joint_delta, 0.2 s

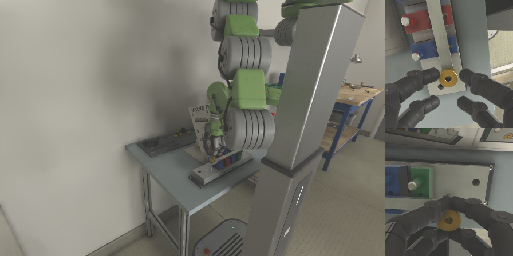R joints -65 -53 32 121 137 124 -72, 142 -63 118, 0 0 -100, 7 -100 0, 0, tips 20 -3 146, 18 8 146, -18 3 144, -18 -3 145. L joints -35 -55 11 142 138 122 160, 144 153 138, 0 0 -100, -97 23 0, 21, tips 19 19 147, 18 -18 147, -18 -18 147, -18 18 147. Torso joints 837. Base. Camera -329 688 551, 69 -60 -40, -64 -77 4

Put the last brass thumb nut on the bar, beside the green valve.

Rt499515492i500477488m500482490r500520488 L502500500499500500498501t500499500i500500500m500499500r500500500 B500500500
